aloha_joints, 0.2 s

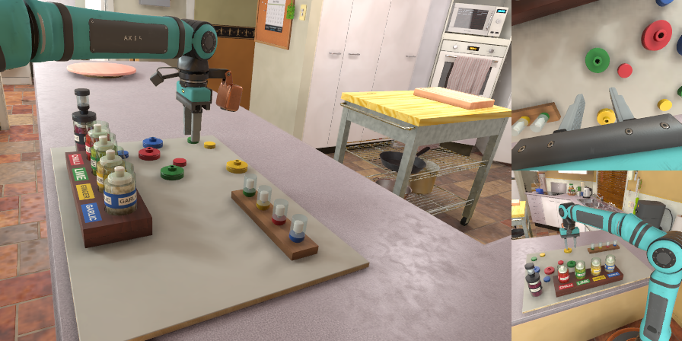R joints -30 3 90 0 88 26, 602 311 129, 0 0 -100, -7 100 0, 44. Camera 345 -563 432, 42 82 -40, 90 -42 9
[-0.521, 0.046, 1.566, 0.000, 1.532, 0.446, 0.40]

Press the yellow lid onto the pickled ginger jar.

[-0.481, 0.147, 1.490, -0.003, 1.502, 0.406, 0.40]
